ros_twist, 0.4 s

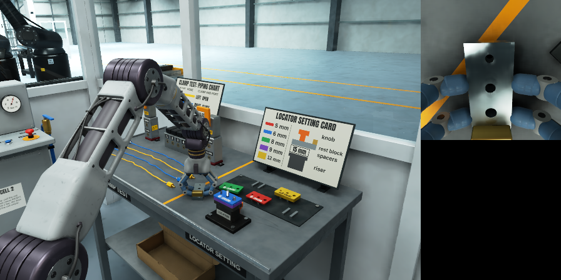R 883 252 1, 0 -1 -100, 66 -75 0, 36, tips 19 -26 131, 18 26 131, -18 26 131, -18 -26 131. Base. Camera 195 -536 588, 65 68 -34, 71 -70 -3

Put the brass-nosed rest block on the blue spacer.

twist: {linear: {x: -0.001, y: -0.002, z: 0.008}, angular: {x: 0.00, y: 0.00, z: 0.00}}
gripper: {position: 0.020}
thumb: {thumb_x: 0.000, thumb_y: 0.013, thumb_z: -0.006}
index: {index_x: 0.000, index_y: -0.020, index_z: -0.009}
middle: {middle_x: 0.000, middle_y: -0.018, middle_z: -0.009}
ring: {ring_x: 0.000, ring_y: 0.020, ring_z: -0.010}
cmd_vel: {linear: {x: 0.000, y: 0.000}, angular: {z: 0.000}}
